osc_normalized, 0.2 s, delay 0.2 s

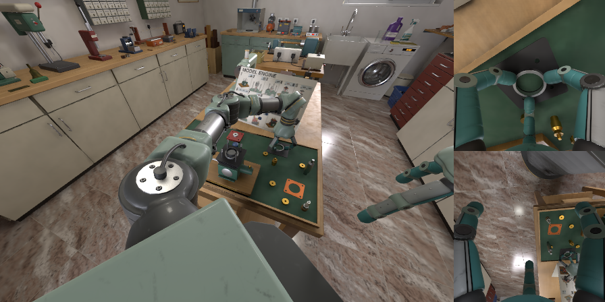R 382 -3 293, 0 0 -100, 0 100 0, 142, tips 0 -82 147, 71 41 147, -71 41 147. L 576 407 15, 0 0 -100, 58 -82 0, 45, tips 0 32 134, 26 -15 132, -26 -15 132. Base. Head 59 45. Camera 68 72 538, 37 61 -70, 85 -52 0

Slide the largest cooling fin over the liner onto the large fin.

[0.002, 0.001, -0.001, 0.000, 0.000, 0.000, -1.00, 0.000, 0.000, 0.000, 0.000, 0.000, 0.000, 0.000, 0.000, 0.000, -0.050, 0.001, 0.095, 0.000, 0.000, 0.000, 0.58, 0.000, 0.000, 0.000, 0.000, 0.000, 0.000, 0.000, 0.000, 0.000, 0.000, 0.000, 0.000, 0.000, 0.000]
